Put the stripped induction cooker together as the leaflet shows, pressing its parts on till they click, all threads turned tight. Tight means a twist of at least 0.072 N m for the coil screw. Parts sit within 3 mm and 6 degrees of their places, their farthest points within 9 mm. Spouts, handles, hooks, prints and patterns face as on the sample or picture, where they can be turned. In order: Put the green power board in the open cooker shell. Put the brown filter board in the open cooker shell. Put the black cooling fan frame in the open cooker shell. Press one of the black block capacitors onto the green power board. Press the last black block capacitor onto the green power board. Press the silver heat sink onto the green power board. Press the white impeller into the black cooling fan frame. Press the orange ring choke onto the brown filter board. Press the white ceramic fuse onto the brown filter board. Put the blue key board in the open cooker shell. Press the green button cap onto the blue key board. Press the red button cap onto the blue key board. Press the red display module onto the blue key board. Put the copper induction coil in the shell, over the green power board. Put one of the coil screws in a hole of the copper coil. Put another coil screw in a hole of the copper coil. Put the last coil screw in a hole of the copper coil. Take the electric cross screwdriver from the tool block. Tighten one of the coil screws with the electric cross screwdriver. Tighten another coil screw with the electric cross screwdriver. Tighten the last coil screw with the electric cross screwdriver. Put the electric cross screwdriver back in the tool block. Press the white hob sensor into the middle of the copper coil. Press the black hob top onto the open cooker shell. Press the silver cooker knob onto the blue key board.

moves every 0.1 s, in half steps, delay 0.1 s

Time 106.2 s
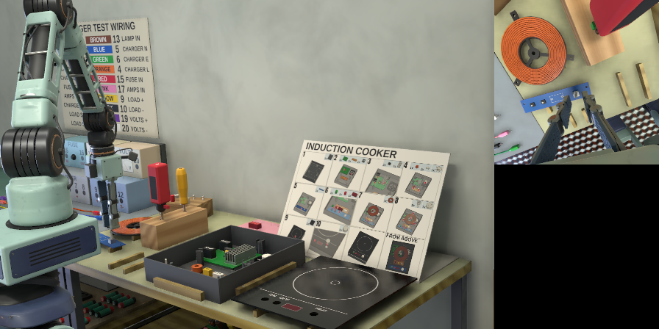C513 R396638713500600499562499422028e385495664

hold
R500510500
R498522499
R498536499
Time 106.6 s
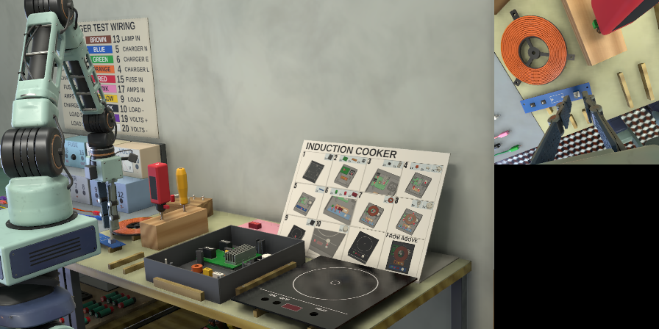C513 R396639713500600500563500422028e386496665

R500544500
R500538500
R500526500
R500512500
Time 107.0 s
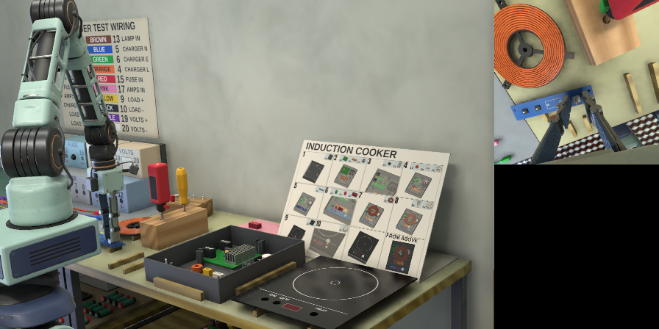C513 R395647713500600500563500422027e387500670

hold
hold
R500500500500500500480
hold
hold
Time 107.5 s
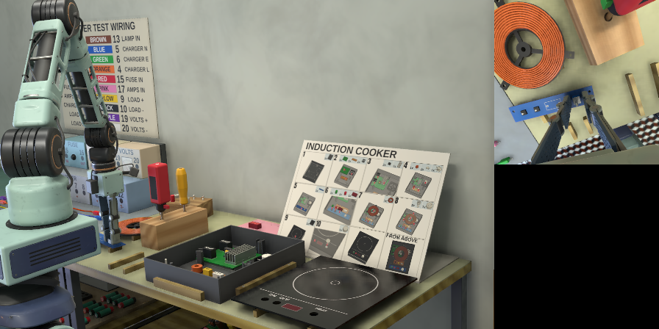C513 R395648713500600500563500422024e387501672

hold
hold
hold
hold
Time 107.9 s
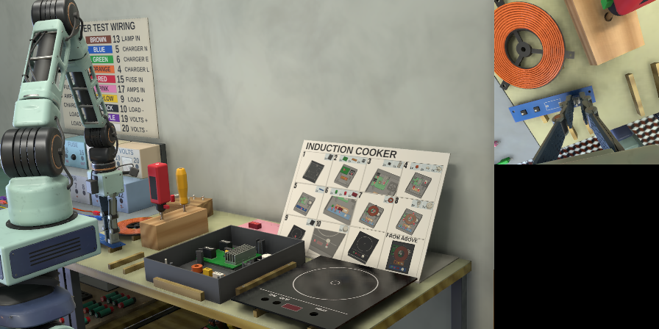C513 R395648713500600500563500422015e387501672

hold
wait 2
R500488500
R502474497
R509454489
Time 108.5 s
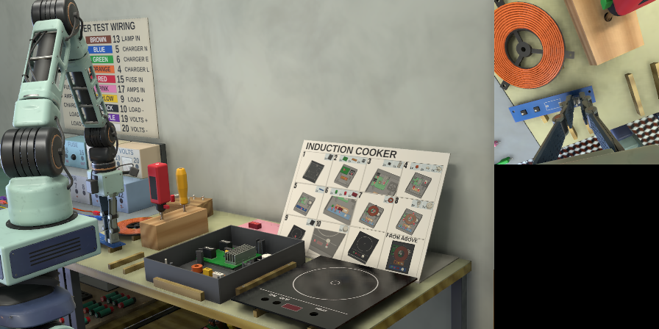C513 R395648713500600500563500422014e387501671

R520440477
R537442455500498500500
R553458436499496502500
R562476423499496502500
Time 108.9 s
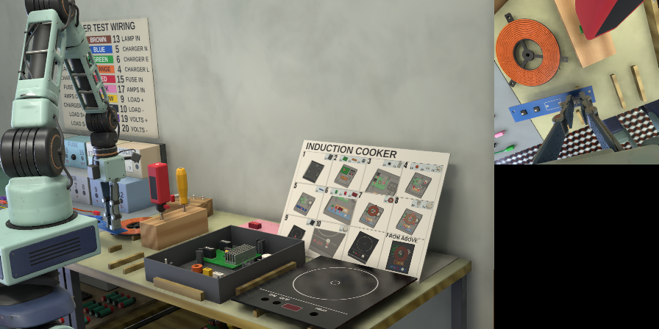C513 R400636707500600500563500423014e388493660

R564490419498496499500
R565496417
R567498418498496499500
R570498418
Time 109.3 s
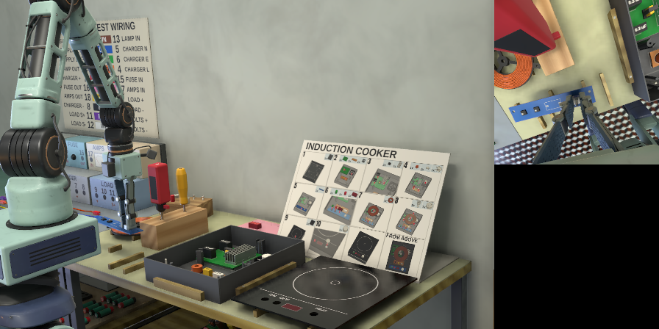C513 R414633690500600500565500424014e394488649

R568498417498496499500
R566496416498496499500
R565496417498496499500
R566498420498496499500
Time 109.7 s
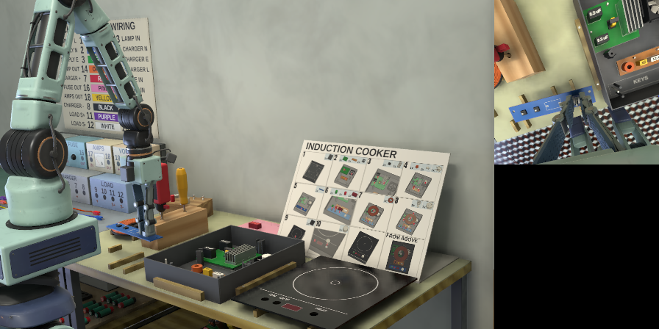C513 R428632671500600500568500426014e400485640

R568498417498496499500
R565498417500496500500
R565498417
R567498418499496497500
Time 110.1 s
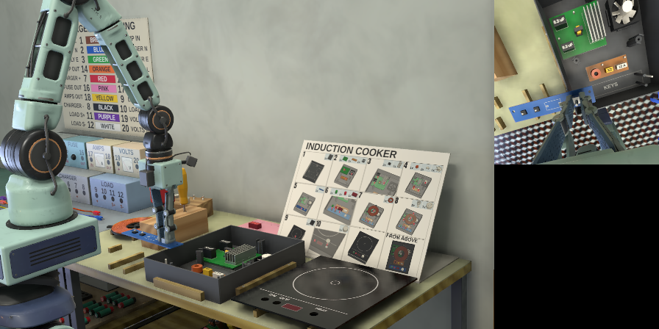C513 R443632653499600500570501429014e406485632

R570498418
R567502418498496499500
R563506421498496499500e540514486
R555518432498496499500
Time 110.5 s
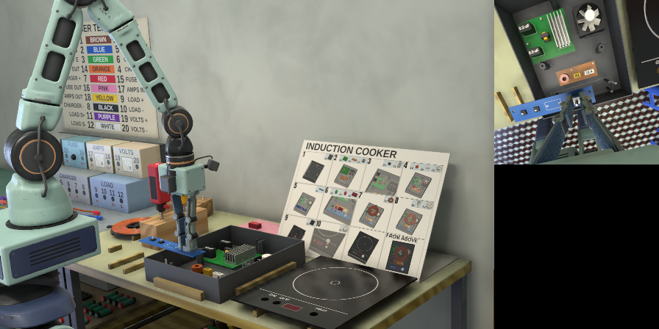C513 R457632635500600501572501431014e413486626

R545528445
R528530467
R512524486
R501514498
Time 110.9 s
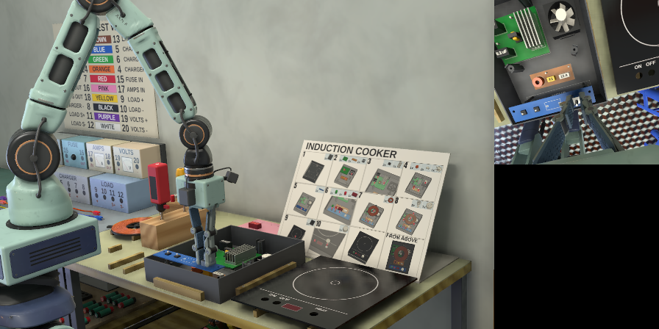C513 R467637623500600500573501432014e424490624

R500504500
hold
hold
R499502502
R501504503
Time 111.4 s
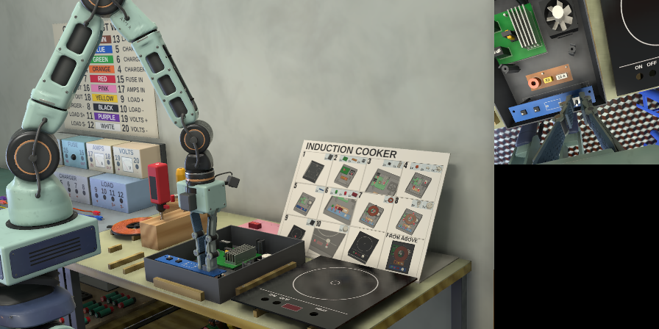C513 R467639623500600500573500432014e425491624

R502506501
R500508500
R500510500
R500508500
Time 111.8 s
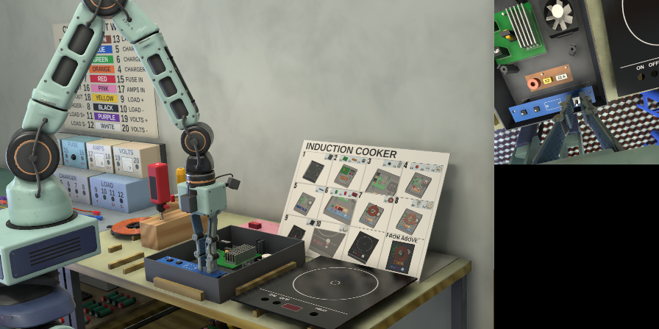C513 R467640623500600500573500432014e427492624

R500508500
R500508500
R500506500
hold
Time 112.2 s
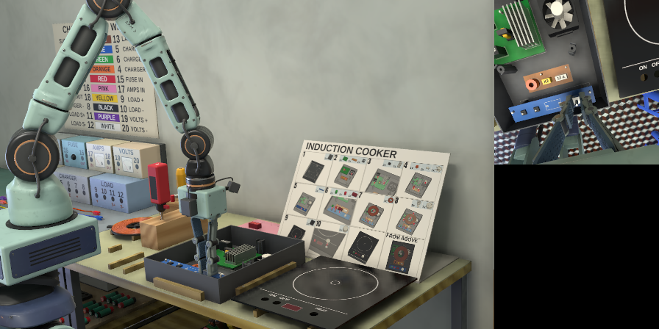C513 R467642623500600500573500432014e428493624

hold
R500502500499500502510
R500502500499500502509
hold
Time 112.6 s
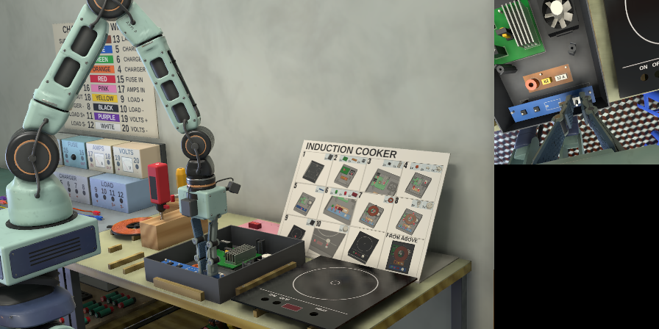C513 R467642623499600500573500432020e428493624

hold
hold
hold
R500488500
R500472500
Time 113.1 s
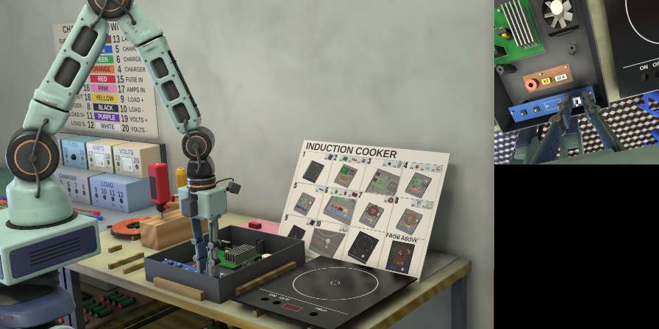C513 R467642623499600500573500432024e429493624

R500450500
R500436500
R500444500
R500462500
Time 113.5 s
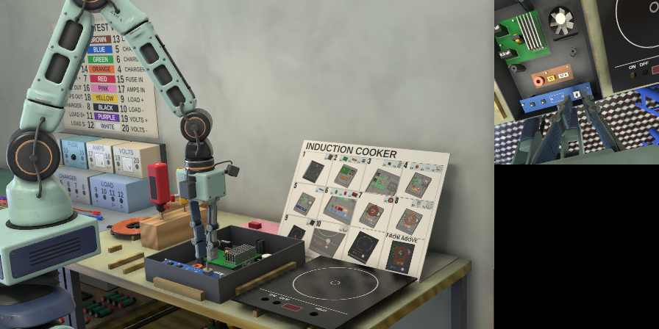C513 R467629623500600500573500432024e417487623

R500484500
R502494501
hold
hold
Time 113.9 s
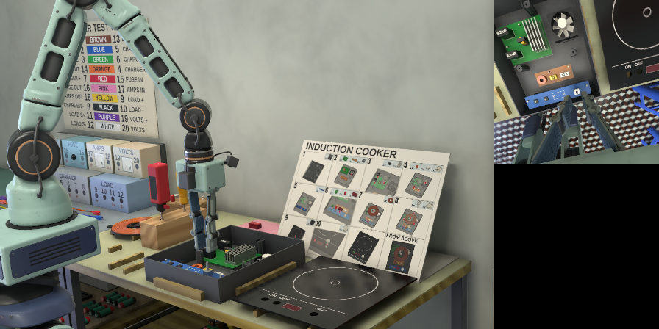C513 R467627623499600500573500432024e415486622

hold
B500504500
B500512500
R497500501 B500520500
B500526500
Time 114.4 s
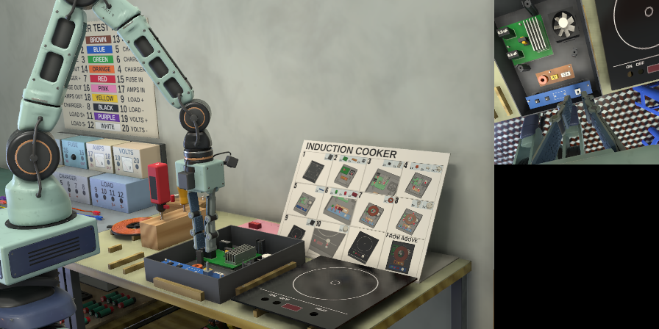C513 R465627625499600500573500432024e412486625

B500529500
B500531500
B500529500
B500526500
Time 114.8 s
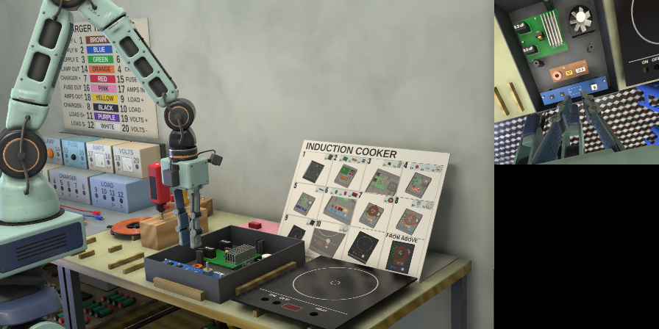C513 R457627633499600500573500432024e405486632

B500521500
B500513500
hold
hold
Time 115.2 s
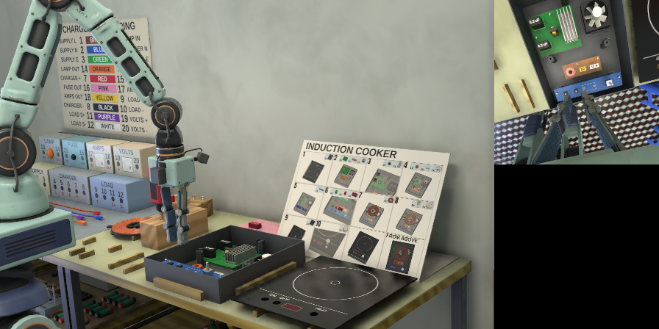C513 R450627639499600499573500432024e398486638

hold
hold
hold
hold
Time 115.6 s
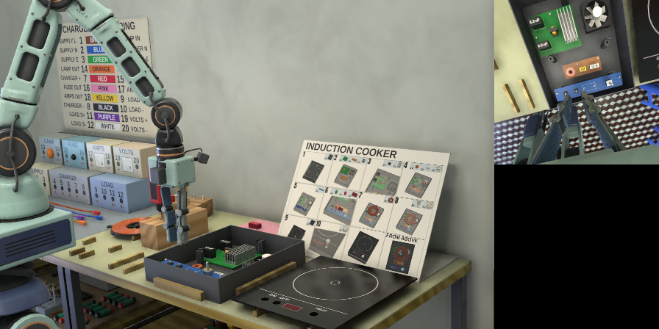C513 R450627639499600500573500432024e398486638

R499488502
R494476506
R480468528
R464466551500500500503
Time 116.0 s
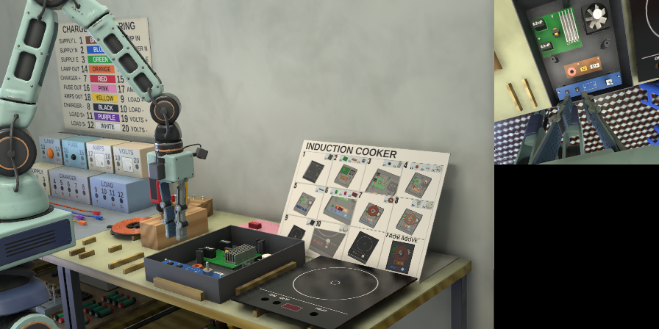C513 R449624640499600500573500432024e396485638

R450478573500500500503
R440492585
R436502592
R436506592
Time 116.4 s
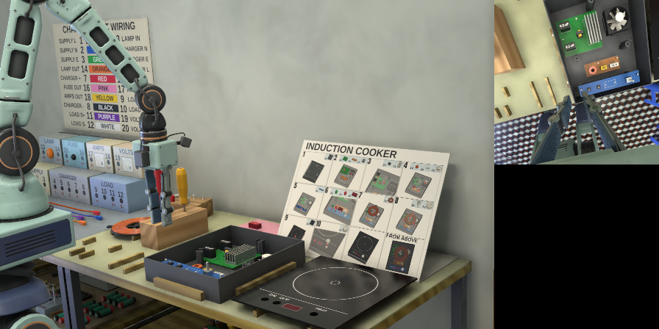C513 R436620659500600499573499432027e384482640

R434508591
R436508592
R439508594
R446506596
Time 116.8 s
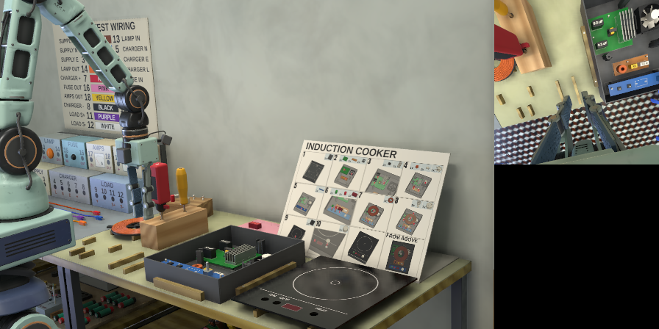C513 R424621677500600499573499432027e381482643

R452506601
R457508604
R467508607
R474508610
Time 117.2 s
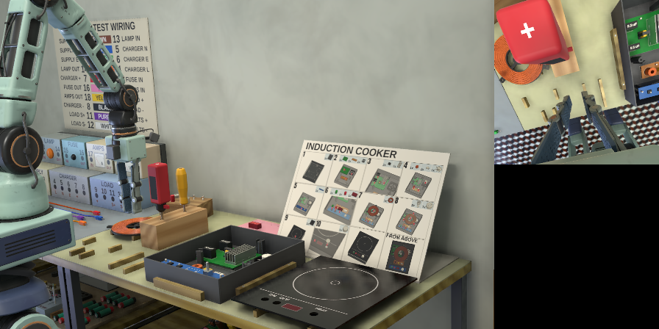C513 R414623699500600499573499432027e382484652

R485508611
R494508612
R505508613
R511506610
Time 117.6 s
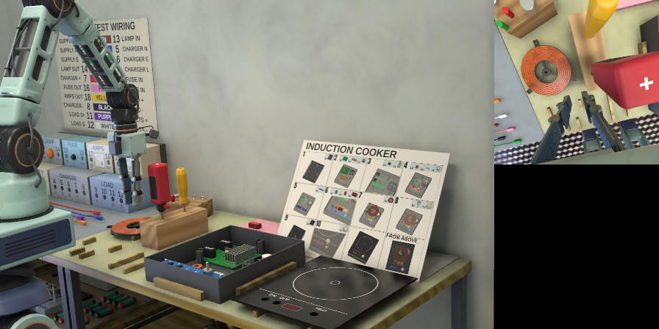C513 R411625723499600499573500432027e385490667

R518506609
R524508608
R527508610
R528508608
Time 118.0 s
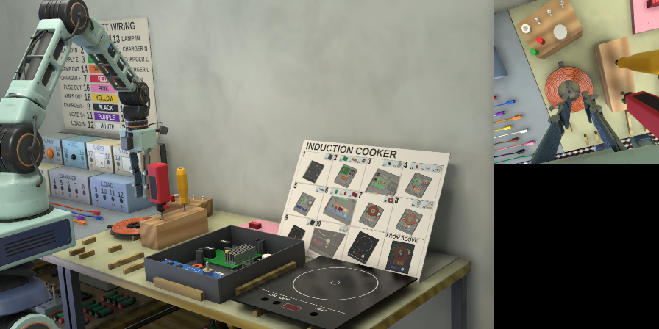C513 R415626747499600499573500432027e389500682

R527506607
R526508604
R524512596
R522516586
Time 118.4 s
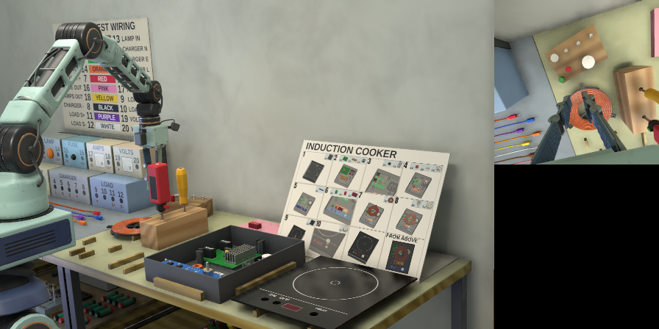C513 R421628770499600499573500432027e393516696

R516518557
R508518530
R503508511
hold
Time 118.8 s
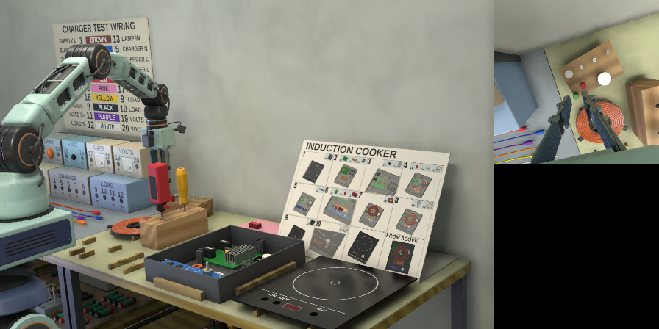C513 R424632780499600499573500432027e395530704

hold
hold
R500502500501504498500
R500502500501512498500
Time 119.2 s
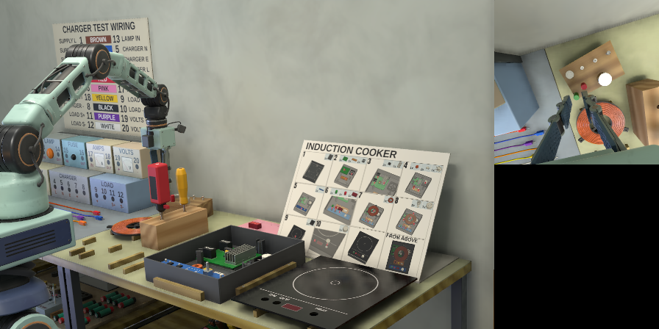C513 R424632780499600500573500431027e395529704

R498502499500526500500
R498506499500534500500
R497518498500526500500
R497528498500516500500
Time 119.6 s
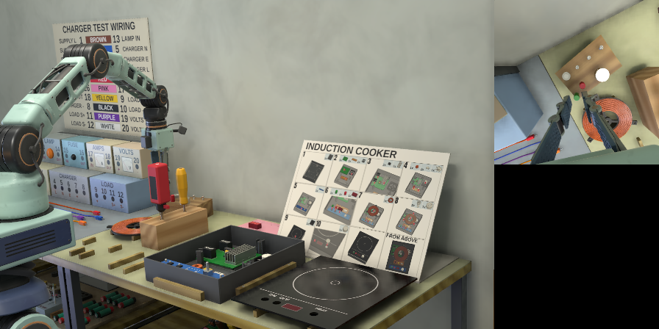C513 R424633780500600500558500419027e394529704

R500528500
R500522500500502500480
R499510502
hold
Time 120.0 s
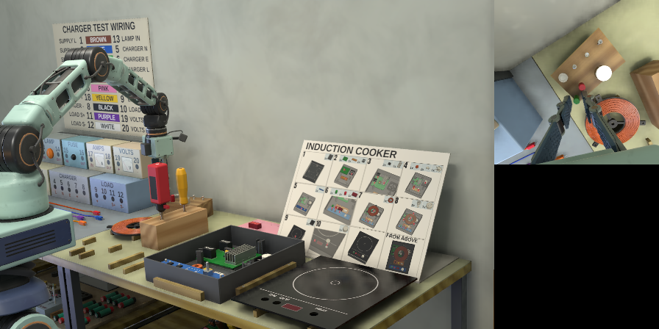C513 R423638780500600500554500416017e394532706

hold
hold
hold
hold
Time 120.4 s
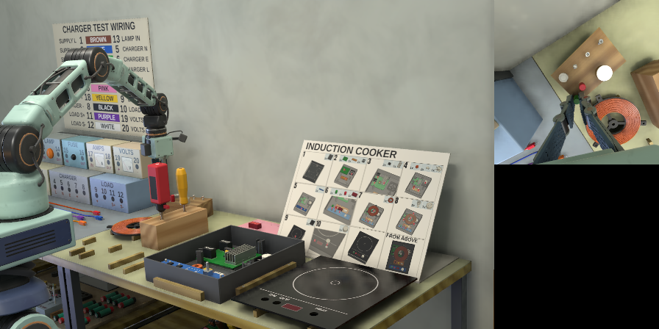C513 R423638780500600500554500416012e394532706

hold
R501488498
R500474496
R495452484
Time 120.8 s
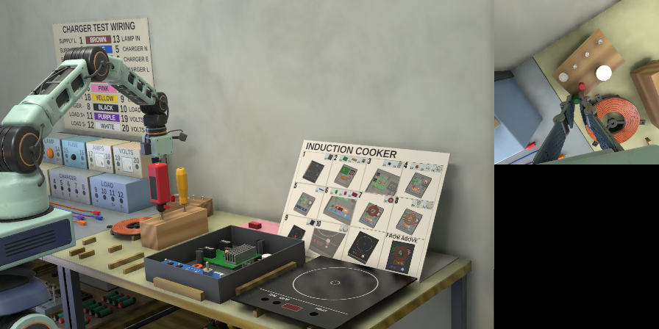C513 R423637780500600500554500416012e394531705

R488440465
R479448435500496500500
R473468409498494499500
R470488398497494501500
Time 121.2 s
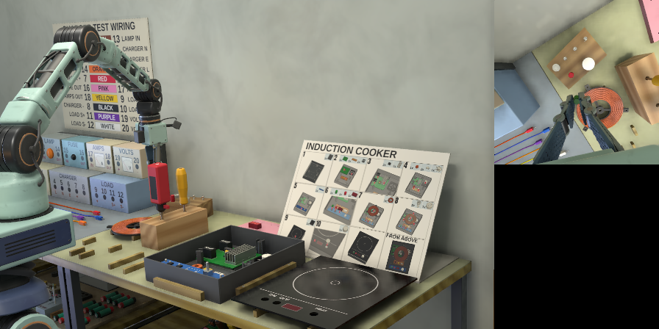C513 R420626769501600501556501417012e391518698

R470500395497494501500
R469508393
R469508393497496501500
R471508394497494501500
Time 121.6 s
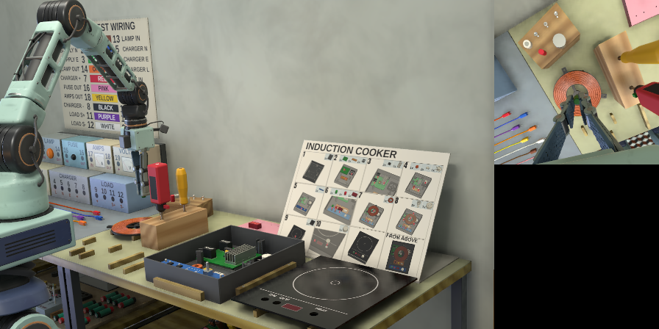C513 R413626747501600501559500419012e387502685

R476508392499494502500
R482508391499496502500
R489508390497496501500
R499508392497494501500
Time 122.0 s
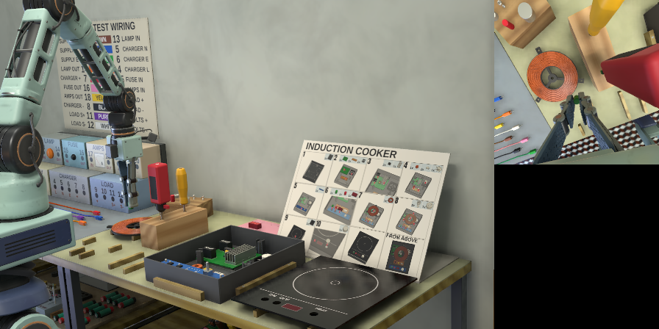C513 R408628723500600501562501422012e384492671

R511508391497494501500
R520508392497494501500
R527508396497494501500
R538508400498496499500
